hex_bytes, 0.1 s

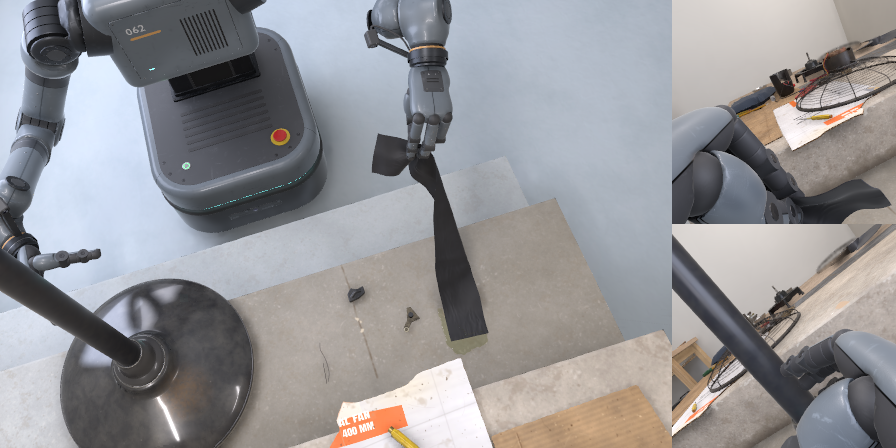R -569 1080 419, 98 18 -8, -7 -9 -99, 96, tips 17 -13 122, 29 106 124, 6 107 125, -18 107 121. L 10 1010 606, -19 87 -46, -21 43 88, 0, tips 16 -39 124, 24 -50 125, 6 -47 124, -14 -43 56. Camera 1302, -11 90 42, 99 12 0

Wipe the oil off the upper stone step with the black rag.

80080080080080080000080080080080080080080080080080080080082C79E75682F7FA811FFF800800800800800800800800800800800800
